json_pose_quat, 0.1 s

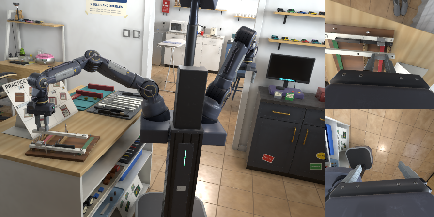R 285 -425 1109, 0 0 -100, 0 -100 0, 110. L -240 686 961, 0 0 -100, 15 99 0, 27. Base. Camera -1444 238 1544, 93 -8 -35, -6 -100 8
{"right": {"position": [0.285, -0.425, 1.109], "rotation": [0.001, -1.000, 0.000, 0.000], "gripper": 0.110}, "left": {"position": [-0.240, 0.686, 0.961], "rotation": [0.000, 0.076, 0.997, -0.002], "gripper": 0.027}, "base": [0.000, 0.000, 0.000]}

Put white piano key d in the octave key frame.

{"right": {"rotation": [0.000, -1.000, 0.000, 0.001]}, "left": {"position": [-0.251, 0.691, 0.947], "rotation": [-0.002, 0.074, 0.997, 0.000], "gripper": 0.000}}
